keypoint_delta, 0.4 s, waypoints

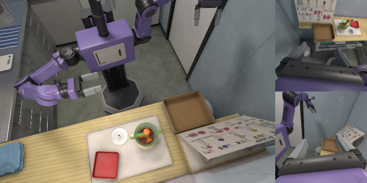R -201 567 352, 93 7 35, 35 -33 -88, 94. L 334 528 666, -1 71 -70, -100 -4 -2, 94. Base. Camera 950, -3 88 46, 100 4 0

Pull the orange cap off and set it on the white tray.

R500500500 L542584365476452478475470461 B500500500
